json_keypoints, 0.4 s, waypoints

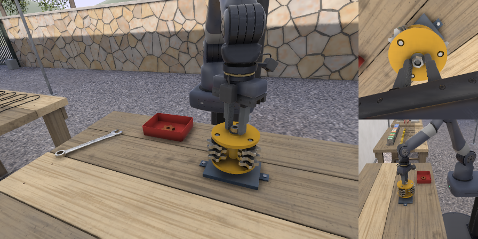R 509 165 961, 0 0 -100, 44 90 0, 27. Base. Camera 947 231 1210, -80 -39 -46, -41 91 -7
{"arm": {"points": [508.9, 165.6, 1081.3, 498.6, 144.0, 961.4, 519.4, 186.5, 961.3]}, "base": [0.0, 0.0, 0.000]}

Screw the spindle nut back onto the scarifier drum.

{"arm": {"points": [508.2, 164.8, 1081.7, 502.3, 152.1, 961.7, 514.8, 177.6, 961.8]}, "base": [0.2, 0.2, -0.001]}
